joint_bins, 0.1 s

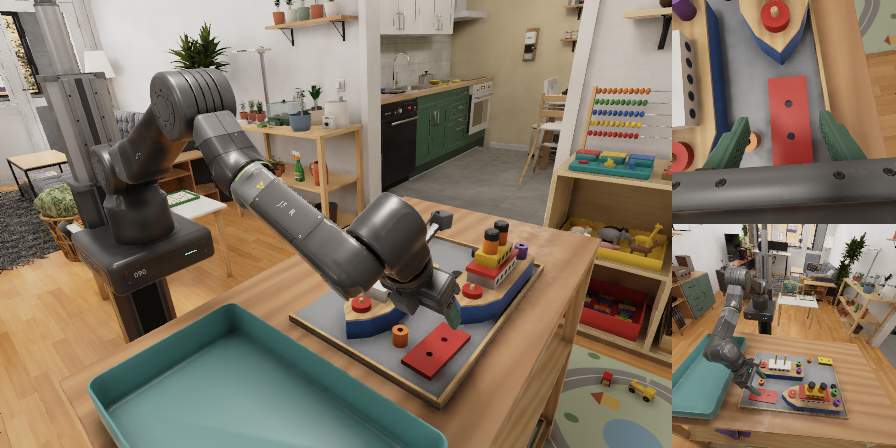R joints 1 75 36 -146 -71 80, 802 161 880, 2 53 -85, 100 -5 -1, 70. Torso joints 479. Base. Camera 1042 -306 1271, -63 66 -41, 74 67 -6

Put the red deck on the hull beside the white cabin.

128 130 128 128 130 127 162 128 128 128 128
